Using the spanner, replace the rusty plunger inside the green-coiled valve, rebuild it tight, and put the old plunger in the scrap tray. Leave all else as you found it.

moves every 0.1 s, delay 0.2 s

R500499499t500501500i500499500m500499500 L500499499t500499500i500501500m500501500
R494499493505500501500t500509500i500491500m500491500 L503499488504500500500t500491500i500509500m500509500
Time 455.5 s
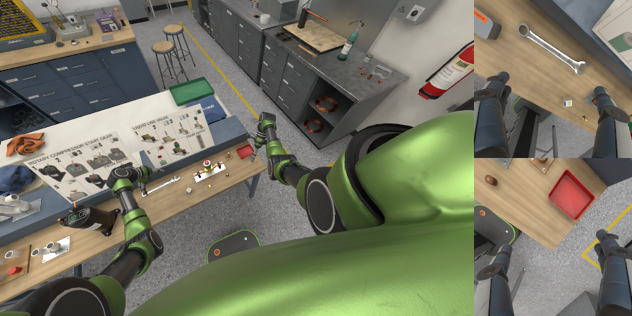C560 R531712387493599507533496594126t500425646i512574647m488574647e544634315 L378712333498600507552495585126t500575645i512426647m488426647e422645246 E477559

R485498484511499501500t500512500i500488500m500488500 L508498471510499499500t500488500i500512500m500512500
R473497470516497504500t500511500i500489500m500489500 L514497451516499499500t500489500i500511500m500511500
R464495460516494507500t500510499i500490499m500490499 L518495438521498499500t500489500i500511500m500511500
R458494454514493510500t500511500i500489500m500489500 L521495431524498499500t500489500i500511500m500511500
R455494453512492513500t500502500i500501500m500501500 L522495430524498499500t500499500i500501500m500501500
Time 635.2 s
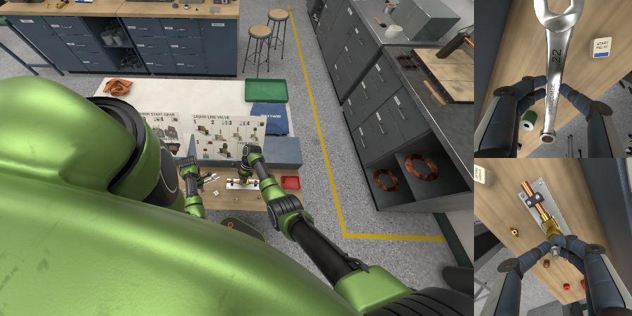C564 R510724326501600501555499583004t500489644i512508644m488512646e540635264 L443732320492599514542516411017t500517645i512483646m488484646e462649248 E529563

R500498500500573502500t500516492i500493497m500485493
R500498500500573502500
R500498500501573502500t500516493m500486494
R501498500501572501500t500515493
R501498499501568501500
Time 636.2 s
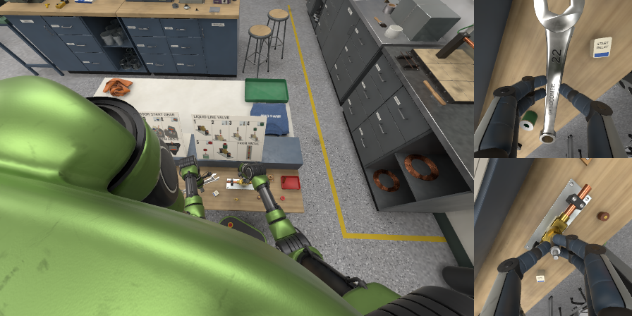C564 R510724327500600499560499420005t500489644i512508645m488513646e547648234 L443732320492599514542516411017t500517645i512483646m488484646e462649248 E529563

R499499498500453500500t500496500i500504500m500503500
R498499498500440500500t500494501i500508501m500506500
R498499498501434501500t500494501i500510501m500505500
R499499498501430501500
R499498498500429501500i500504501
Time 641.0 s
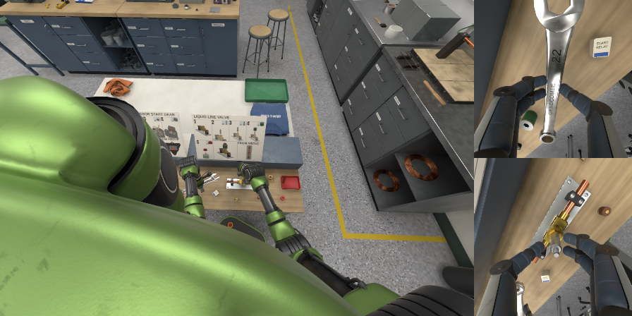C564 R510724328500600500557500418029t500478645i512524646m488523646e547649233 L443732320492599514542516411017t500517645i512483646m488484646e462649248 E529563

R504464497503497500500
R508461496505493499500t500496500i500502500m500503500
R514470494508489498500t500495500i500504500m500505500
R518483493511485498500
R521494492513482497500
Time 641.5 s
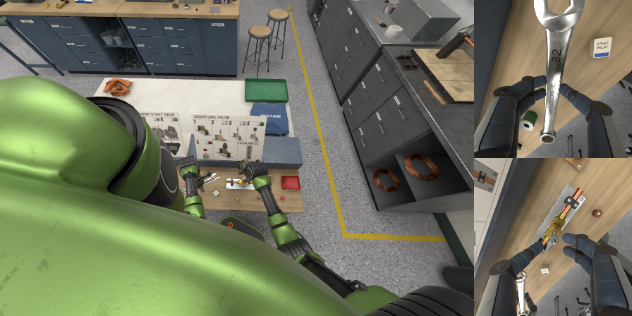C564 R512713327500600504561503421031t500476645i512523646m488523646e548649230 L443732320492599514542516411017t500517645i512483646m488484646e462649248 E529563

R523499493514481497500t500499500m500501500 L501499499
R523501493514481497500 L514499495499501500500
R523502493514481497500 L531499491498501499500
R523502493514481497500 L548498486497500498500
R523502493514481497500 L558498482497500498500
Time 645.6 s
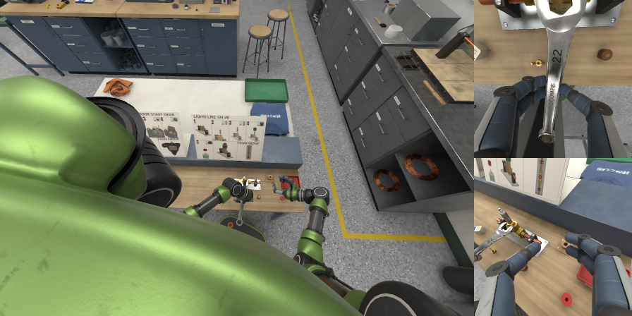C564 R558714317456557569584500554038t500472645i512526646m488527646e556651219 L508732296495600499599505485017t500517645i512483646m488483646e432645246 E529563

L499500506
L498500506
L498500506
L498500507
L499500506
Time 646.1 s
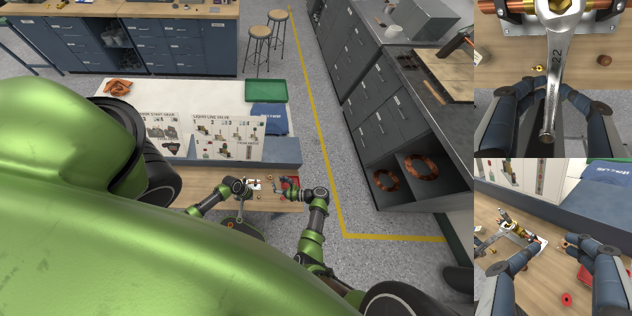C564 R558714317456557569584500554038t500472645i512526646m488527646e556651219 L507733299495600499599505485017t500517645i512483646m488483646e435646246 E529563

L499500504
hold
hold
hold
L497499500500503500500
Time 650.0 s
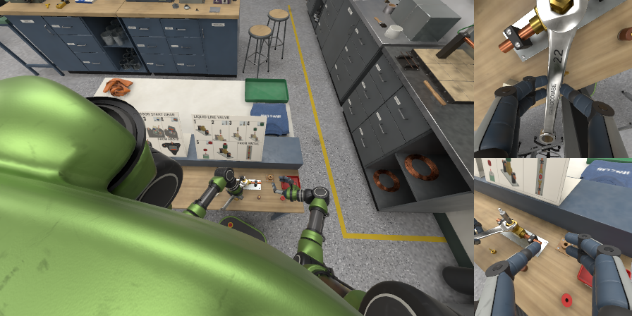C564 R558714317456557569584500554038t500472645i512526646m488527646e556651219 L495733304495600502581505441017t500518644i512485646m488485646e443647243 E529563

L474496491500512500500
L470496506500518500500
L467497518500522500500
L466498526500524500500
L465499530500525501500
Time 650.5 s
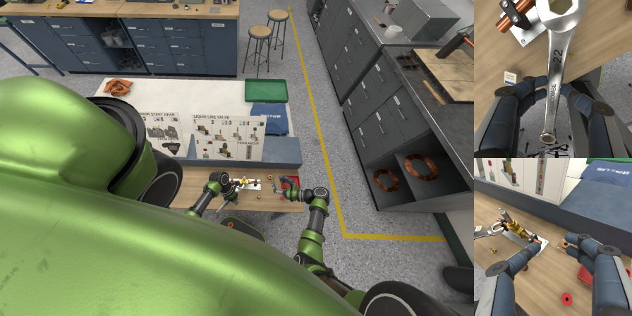C564 R558714317456557569584500554038t500472645i512526646m488527646e556651219 L487732299495600503574505433017t500518644i512485645m488485646e442645237 E529563

L461499534501525501500
L456498537502524502500
L450498539504522502500
L446498541505520503500
L444498541507518503500
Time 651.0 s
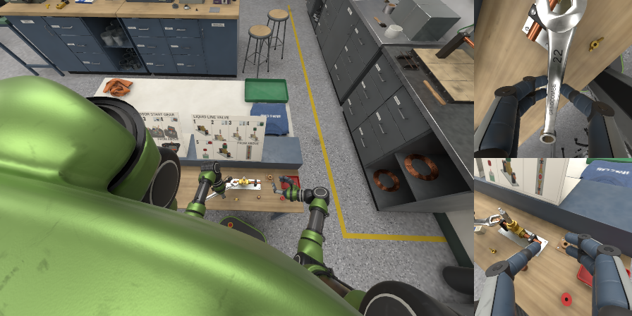C564 R558714317456557569584500554038t500472645i512526646m488527646e556651219 L472732311497600505547506412017t500518644i512485645m488485646e452648243 E529563

L443498542507516503500
L442498542508516503500
L442499542508516504500
L443502542507516503500
L447509540503514503500
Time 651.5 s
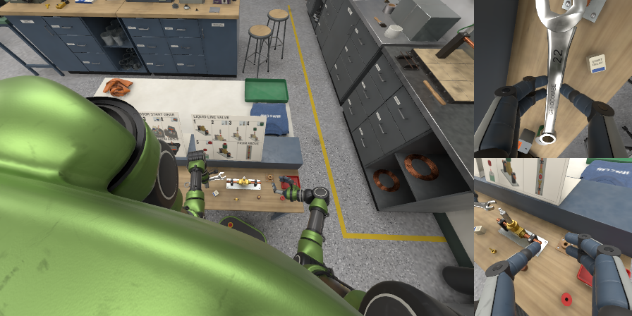C564 R558714317456557569584500554038t500472645i512526646m488527646e556651219 L449732329497599515522515404017t500518644i512485645m488485646e458650255 E529563

L460527530495510502500t500472487i500523489m500525488
L476542519487506501500
L490545509485503500500
L496537504489502500500
L499525500
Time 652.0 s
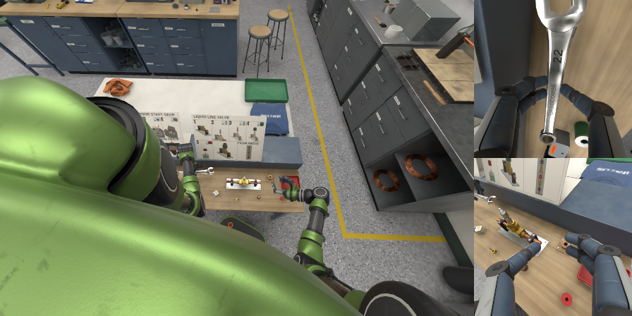C564 R558714317456557569584500554038t500472645i512526646m488527646e556651219 L430740343498599515505515401017t500519645i512485645m488485646e454650275 E529563

L500515499498500501500
hold
hold
L500500499500500500500
hold
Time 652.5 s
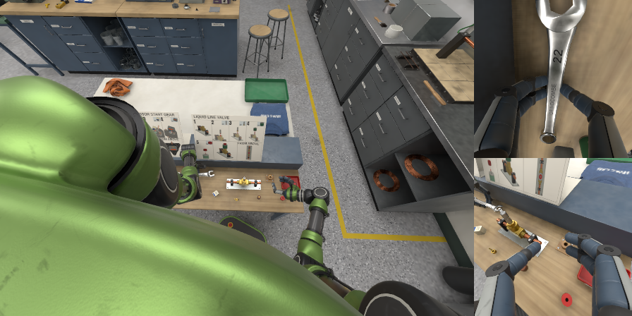C564 R558714317456557569584500554038t500472645i512526646m488527646e556651218 L429751344498600505503505400017t500519645i512485645m488485646e450648288 E529563

hold
hold
L500499499
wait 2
Lt500472488i500524488m500525487
Lt500483494i500515494m500516493
Lt500497499i500503499m500503499
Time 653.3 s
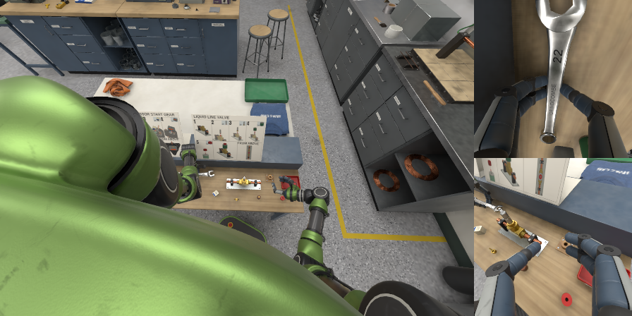C564 R558714317456557569584500554038t500472645i512526646m488527646e556651219 L429751344498600505503505400017t500519645i512485645m488485646e450648289 E529563

Lt500501500i500499500m500499500
Lt500502500i500498500m500498500
Lt500504500i500497500m500497500
Lt500504500i500497500m500497500
Lt500504500i500497500
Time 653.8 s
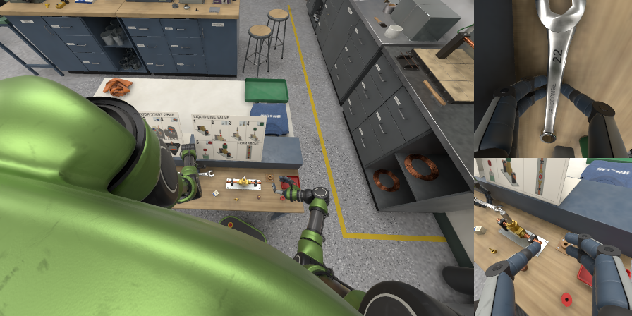C564 R558714317456557569584500554038t500472645i512526646m488527646e556651218 L429751344498600505503505400021t500520645i512482646m488482647e450648289 E529563

Lt500504500
hold
hold
L500494499
L500478499
L499464498501498500500t500499500i500498500m500497500
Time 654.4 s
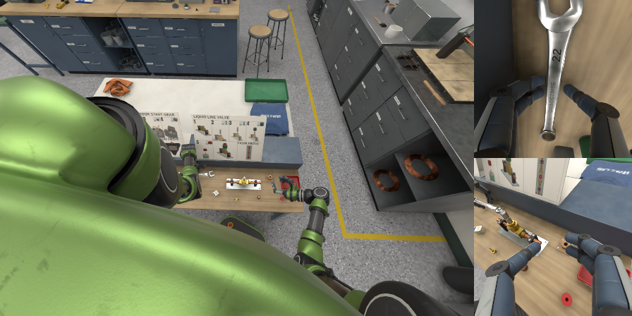C564 R558714317456557569584500554038t500472645i512526646m488527646e556651219 L429751344498600505503505400029t500525645i512479646m488480647e450648289 E529563

L498458496503494499500
L495463493506489498500t500506501i500491501m500491500
L493475491509484497500t500515501i500483501m500483500
L491487489510481497500t500515501i500484501m500484500
L490495489511480497500
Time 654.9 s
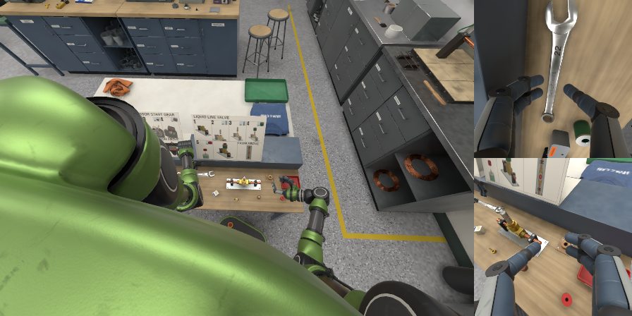C564 R558714317456557569584500554038t500472645i512526646m488527646e556651219 L429739343499600508509508401032t500526645i512477646m488476647e452650280 E529563

L490498489511479497500
L490498489511479497500
L490499489511479496500
L490499488512479496500
L490499489512479497500
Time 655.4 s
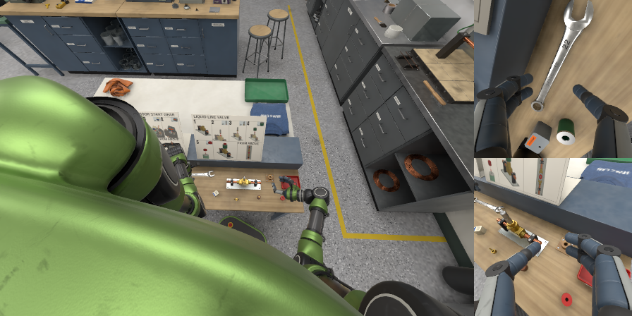C564 R558714317456557569584500554038t500472645i512526646m488527646e556651219 L425736340499597522537521410062t500540646i512461647m488461647e455651269 E529563

L490499489511479497500
L490499489511479497500
L490499489511479497500
L490500489512479497500
L490500489512479497500
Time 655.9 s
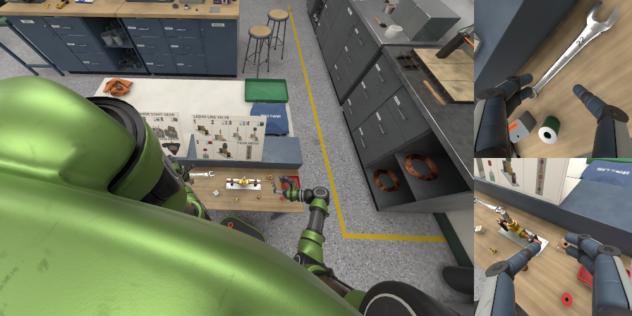C564 R558714317456557569584500554038t500472645i512526646m488527646e556651219 L420735336495593537563532429063t500541646i512461647m488461647e460651262 E529563

L490499489512479497500
L491499489511479497500
R501500498499502500500 L491499489511479497500
R502503496494506500500 L490500489511479497500
R504506494490510500500 L490500489511479497500
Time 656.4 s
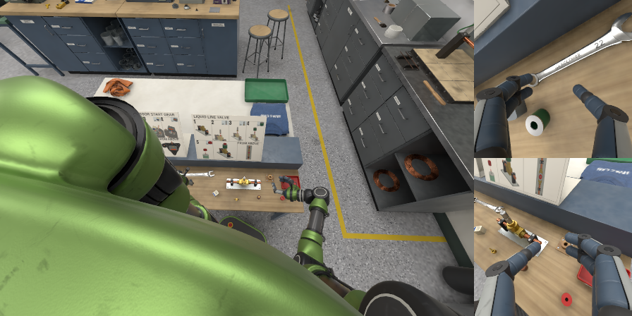C564 R558714317456557569584500554038t500472645i512526646m488527646e556651219 L416735332486586549582538458063t500541646i512461647m488460647e468650256 E529563

R506508492486514499500 L490500490511479497500
R507509491484516499500 L491500490512479497500
R507509490483517499500 L491500490512479497500
R508509491482517499500 L490499489511479497500
R508510490482517500500 L490499490511479497500
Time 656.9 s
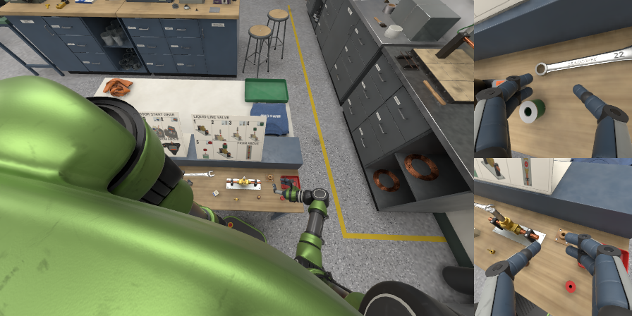C564 R560717315466567566591506541038t500472645i512526646m488527646e554651216 L412735328474579556592537491063t500541646i512461647m488460647e475648255 E529563

R508510491482517500500 L490499490511479497500
R508510491483517499500 L491500490511479497500
R508510492483517499500 L491500490511479497500
R507510491482517499500 L491500490512479497500
R507511491482517499500 L491500490512479497500
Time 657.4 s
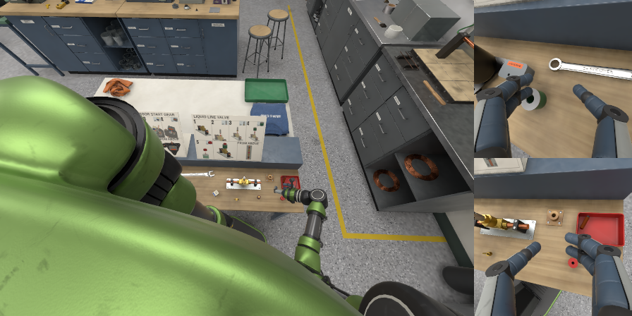C564 R564722311481583553598513515038t500472645i512526646m488527646e553651212 L407735325460571558592532525063t500541646i512461647m488460647e481647255 E529563

R508510492482517499500 L491500490512479497500
R508511492483517499500 L490500491511479497500
R508512492483517499500 L490499491511479497500
R508514492482517499500 L491500491511479496500
R508517492482517499500 L491500491511479496500
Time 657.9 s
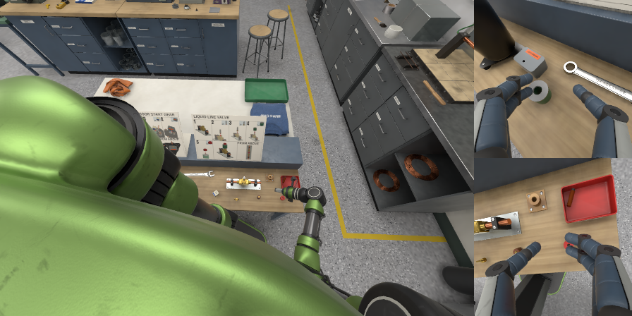C564 R567726308493594532598512487038t500472645i512526646m488527646e553651213 L403735321446564555580521556063t500541646i512461647m488460647e485646257 E529563

R508520492483517499500 L491501491511480497500
R507526492484515499500 L491502491510481498500
R506528494487513499500 L492503493508484498500
R504526496491508499500 L494505494506488498500
R502521498495505500500 L496505496504492499500
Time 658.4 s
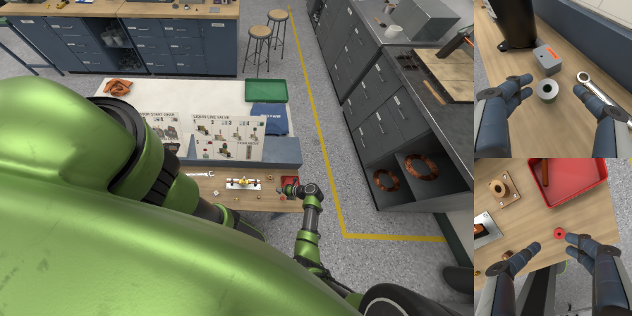C564 R571735304499600509592504461038t500472645i512526646m488527646e555651218 L399735317434559546561506579063t500541646i512461647m488460647e488645257 E529563

R501514498498502500500 L498506497
R500509499 L499505498502498500500
L499503499501499500500
hold
hold
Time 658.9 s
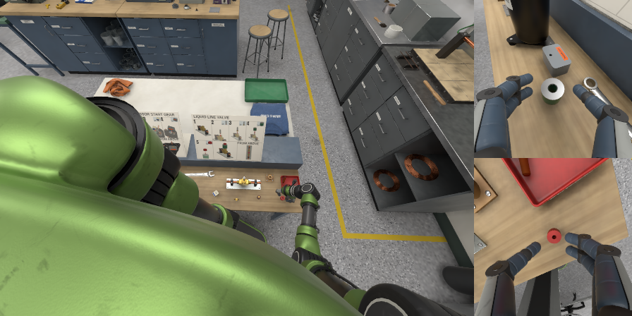C564 R572743303499600500589501454038t500472645i512526646m488527646e557650223 L397737316429557542551501586063t500541646i512461647m488460647e486645256 E529563

hold
R500505500 L498508501
R501511501 L496517502
R501516501 L494524503
R500516501 L493526503
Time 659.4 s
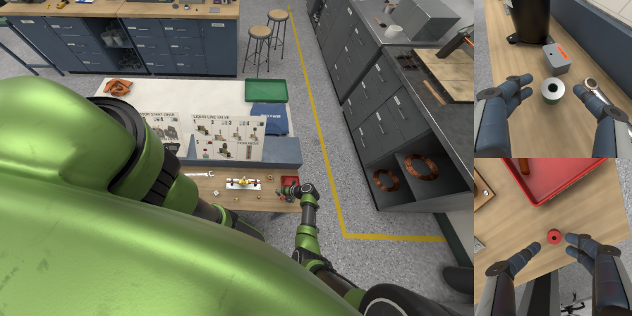C564 R572745303499600500589501454038t500472645i512526646m488527646e557650223 L397739316429557542551500586063t500541646i512461647m488460647e485646257 E529563

R499514500 L495523503
R499510500 L496518502
R500506499
hold
L500501499
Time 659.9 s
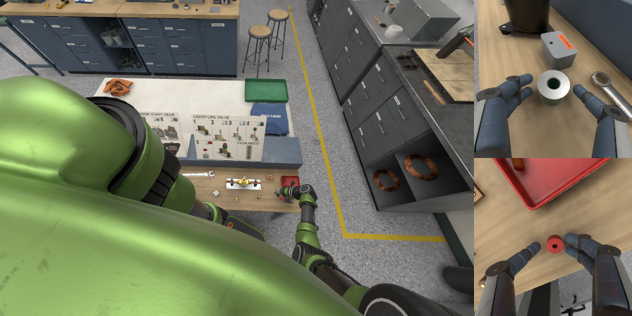C564 R572751303499600500589501454038t500472645i512526646m488527646e559650227 L395748317429557541551500586063t500541646i512461647m488460647e476648259 E529563

Rt500504500i500497500m500496500 Lt500496500i500504500m500504500
Rt500512500i500489500m500488500 Lt500488500i500512500m500512500
Lm500512500
Rt500502500i500499500m500499500 Lt500499500i500502500m500501500
Rt500507497i500496498m500495498 Lt500490498i500508498m500508499
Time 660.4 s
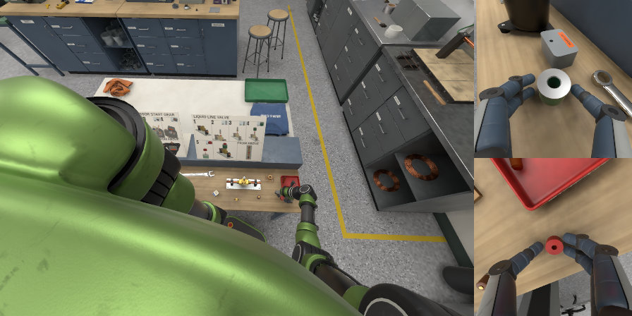C564 R572751303500600500589501454025t500479646i512521646m488521647e559650228 L395749317429557541551500586050t500534646i512467647m488467647e475649260 E529563

Rt500514494i500491497m500489496 Lt500480494i500515496m500515497
Rt500518492i500486495m500485495 Lt500471489i500523493m500523493
Rm500485495 Lt500473489i500522493m500522493
Rt500510496i500492497m500488496 Lt500476491i500521494m500520494
Rt500509497 Lt500478493i500520495m500519495
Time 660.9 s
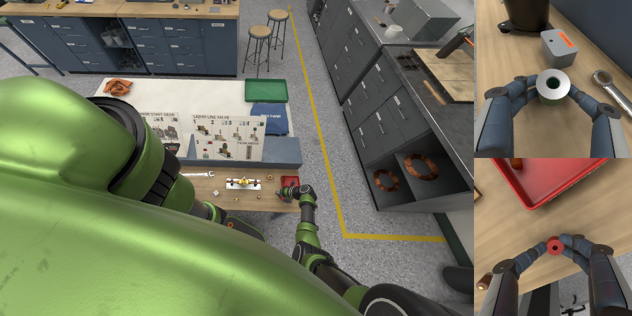C564 R572751303500600500589501454018t500484644i512517646m488519646e559650228 L395749317429557541551500586038t500527645i512472646m488472646e475649260 E529563

Lt500480494i500519495m500518495
Rt500510497i500492498 Lt500481494i500518495m500517495
Lt500481494i500517495
Lt500482495i500516496m500516496
Lm500515496
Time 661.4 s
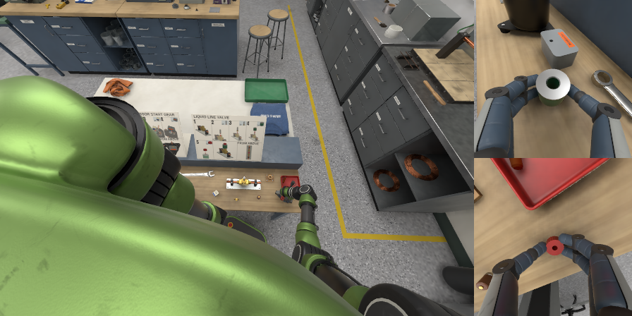C564 R572751303500600500589501454018t500483644i512517646m488519646e559650228 L395749317429557541551500586038t500527645i512473647m488472646e475649260 E529563

R499493500500499499500 L499492499t500483495i500515496
R497481501500496499500 L499478499
R494472503500491500500 L500463500t500483495m500514496
R490469506500485500500 L502450501500501499500
R487471508500480500500 L508447508500504498500t500484495
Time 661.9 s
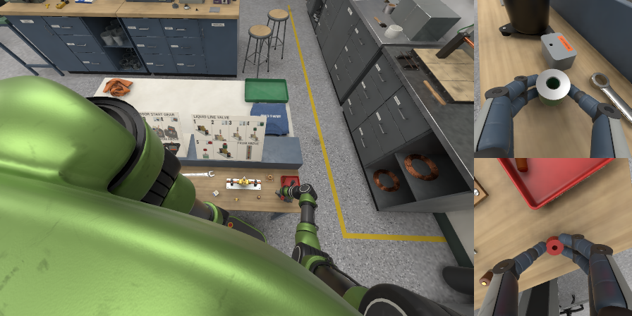C564 R572748304500600500590500456018t500483644i512517646m488519646e559650226 L395745317429557541551500586038t500528645i512473647m488472646e477648259 E529563

R485474510500477500500i500492497m500489496 L518450520499509495500
R484476511500476500500t500512496i500491497 L529459531498513492500
R484476511500476500500t500511496i500492497 L538468537497517490500
R483477511500476500500 L545479536497519489500
R483477510500476500500 L550489532498520488500
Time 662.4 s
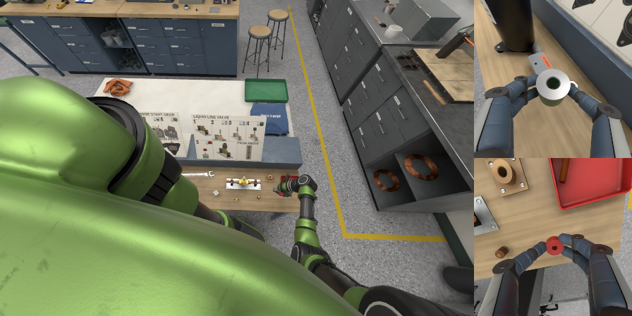C564 R566737308501600501599500485018t500483644i512517646m488519646e558650228 L402726325438563547560498580038t500528645i512473647m488472646e488644251 E529563

R484477511499476500500 L554498527499520487500
R484477511499476501500 L555505523500520486500
R484477511499476501500 L555510519501520486500
R484478511500476500500 L555514516503520486500
R484479510500477500500 L555515512504520486500
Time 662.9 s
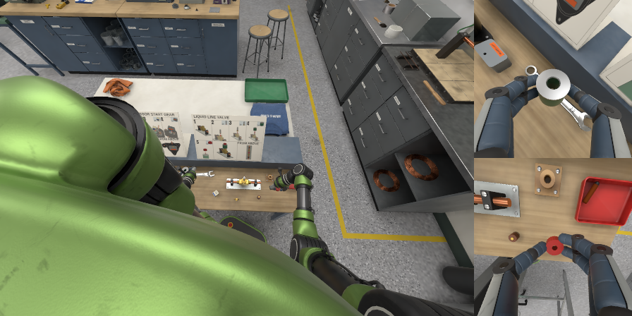C564 R560727313500600500598500520018t500483644i512517646m488519646e558649234 L424723338465573559578488561038t500528645i512473647m488472646e483643241 E529563

R485480509500479500500 L554514510504520486500
R488483507500482500500 L554512509504521486500
R491487505500487500500 L554511508504521486500
R495492502500491500500 L555508507503521487500
R497495501 L556506506502522489500
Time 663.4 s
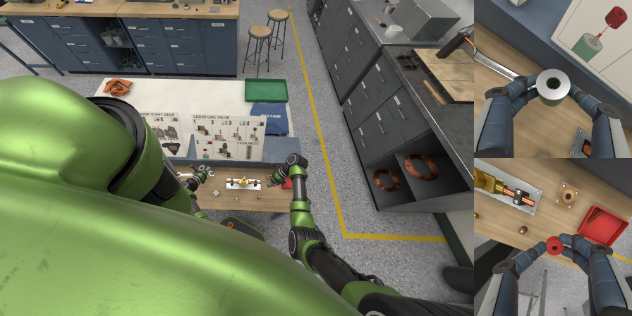C564 R554719317500600501587499548018t500483644i512517646m488519646e557647240 L448729343498574567588470536038t500528645i512473647m488472646e476645241 E529563

R498497501500497500500 L556503505500523492500
R499498500 L556501503497523496500
L555497502495522500500
L554493500494521505500
L552486500495519510500
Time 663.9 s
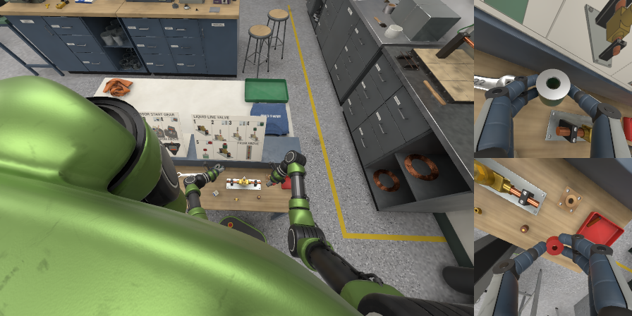C564 R552717318500600501584499554018t500483644i512517646m488519646e557646242 L472732346527573562591459508038t500528645i512473647m488472646e466648244 E529563

L552479499497517514500
L551469498501514516500
L550461497506511516500
L548454493512508513500
L546450488517507508500
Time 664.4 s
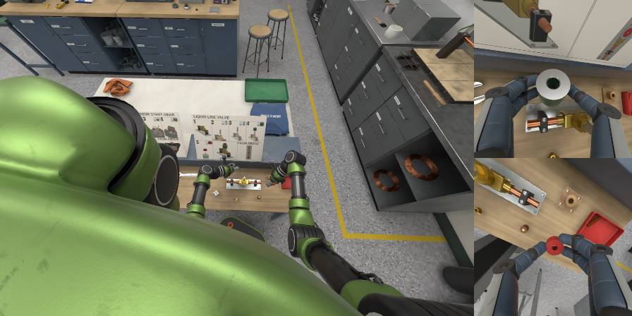C564 R552717318500600500584499554018t500483644i512517646m488519646e557646242 L493725346527582551596476487038t500528645i512473647m488472646e455647241 E529563

L540454480520507504500
Rt500510497 L532463470521509501500
L520479463520510500500
L508496459518510501500
L498507463514508501500
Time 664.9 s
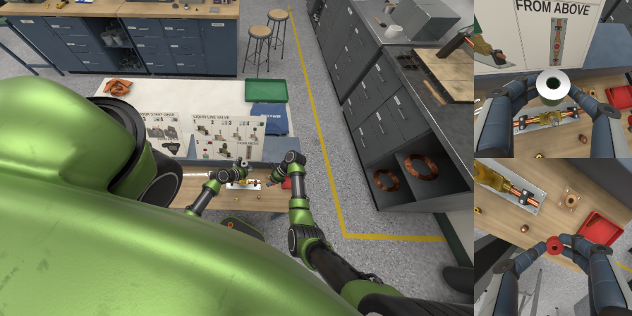C564 R552717318500600500584500554018t500482645i512517646m488519646e557646242 L510707339525570567596492472038t500528645i512473647m488472646e440644236 E529563

L494512471510506502500
L493510481506504501500
L495508489504502501500
L497505493
hold
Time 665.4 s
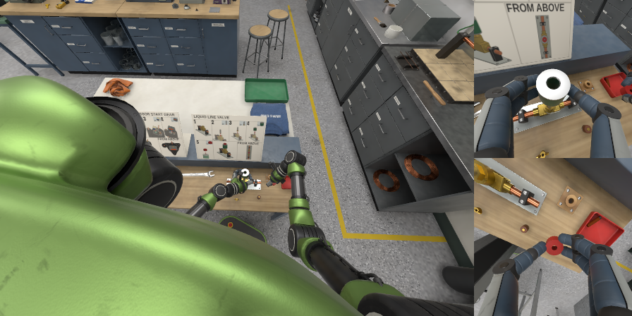C564 R553717318500600500584499554018t500482645i512517646m488518646e557646243 L510709327531558575593499462038t500528645i512473647m488472646e428639232 E529563

hold
hold
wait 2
L500505499
L501510499
L501514499
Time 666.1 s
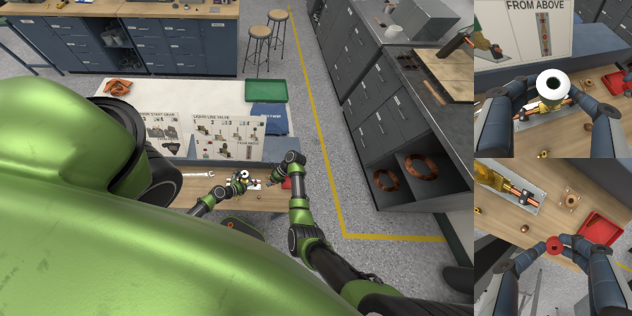C564 R553717318500600500584499554018t500482645i512517646m488518646e557646243 L510710326531557576593500462038t500528645i512473647m488472646e427639231 E529563

L501515499
L500515498
L499515498
L500517498
L500519499
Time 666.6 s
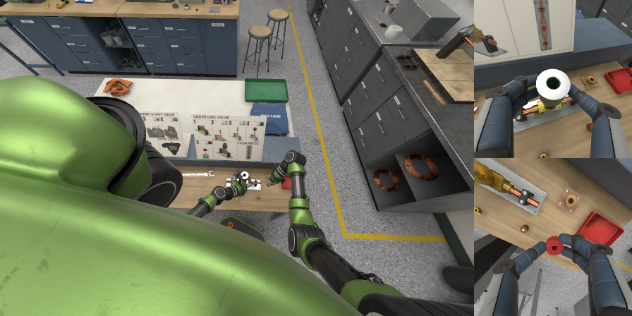C564 R553717318500600500584499554018t500482645i512517646m488518646e557646243 L510717326531557576593500462038t500528645i512473647m488472646e428640234 E529563

L500519499
L500517499
L500513499
L500509499
L500505498
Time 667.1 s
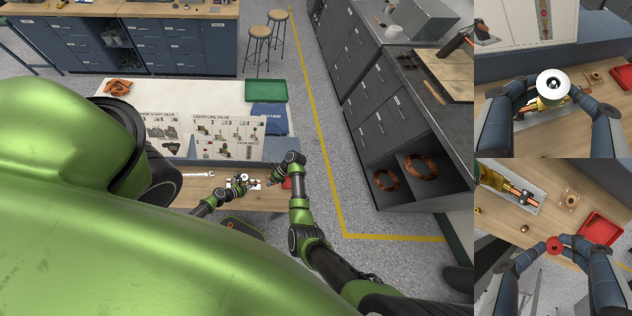C564 R553717318500600500584499554018t500482645i512517646m488518646e557646243 L510724326531557576593500462038t500528645i512473647m488472646e431642236 E529563

L500503499
hold
hold
hold
Lt500492498i500508498m500507498
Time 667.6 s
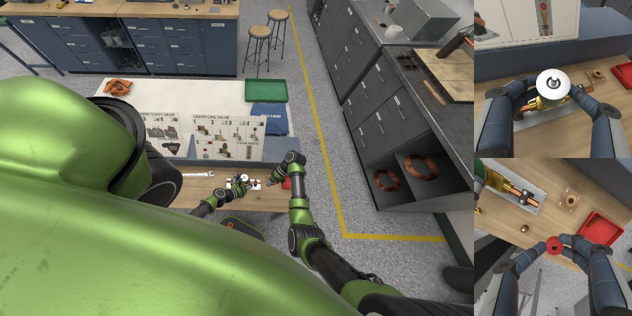C564 R553717318500600500584499554018t500482645i512517646m488518646e557646243 L510726326531557576593500462038t500528645i512473647m488472646e432643238 E529563

Lt500500501i500501500m500501500
Lt500501500i500498500m500499500
L500500499t500502500i500497500m500497500
Lt500503499i500496500m500496500
L500500499t500508500i500492500m500492500
Lt500512500i500489500m500490500
Lt500509500i500491500
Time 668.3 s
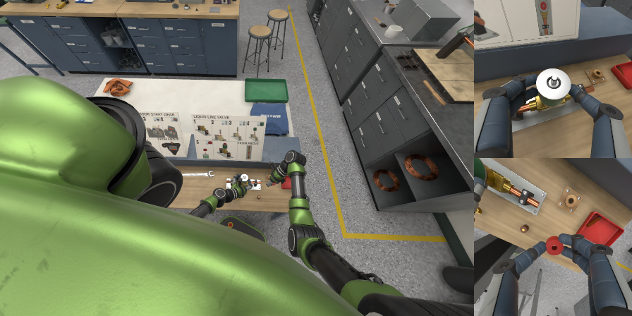C564 R553717318500600500584499554018t500482645i512517646m488518646e557646243 L510727326531557576593500462046t500531645i512469647m488468646e432643238 E529563

Lt500505500
hold
L500492499
L500479499
L502466502500501500500
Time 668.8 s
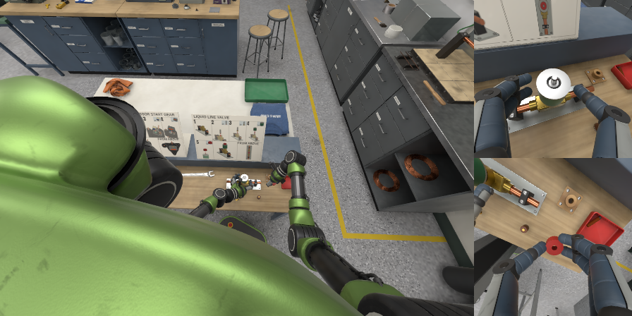C564 R553717318500600500584499554018t500482645i512517646m488518646e557646243 L510727326531557576593500462065t500541645i512459647m488460646e432643238 E529563

L505456508501502499500
L510454520501504499500
Ri500491497m500490497 L514457534501506499500
L509471544499509500500
L496491549496511502500
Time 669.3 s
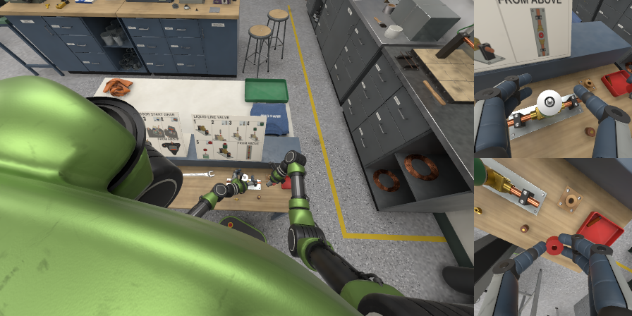C564 R553717318500600500584499554018t500482645i512517646m488518646e557646243 L513712330534557575591499459065t500541645i512459647m488460646e431641234 E529563

L478511543494511502500
L463525531493509500500
L451529515495507497500
L444525503497505495500
R490497500500497500500 L439518495500502495500
